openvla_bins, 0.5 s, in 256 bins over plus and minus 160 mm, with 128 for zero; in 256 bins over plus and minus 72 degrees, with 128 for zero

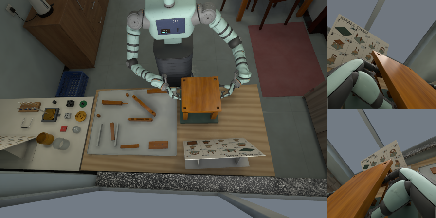R 128 -104 1142, 100 4 8, -1 93 -37, 56, tips 13 -10 103, 13 80 106, 5 37 62. L 364 -112 1114, -95 11 30, 1 -93 37, 57, tips 15 6 103, 13 -91 103, 5 -37 63. Base. Camera 2007, -12 -37 -92

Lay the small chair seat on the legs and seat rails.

128 135 145 128 128 128 176 128 128 128 128 128 128 128 128 128 130 135 146 128 128 128 180 128 128 128 128 128 128 128 128 128 128 128 128
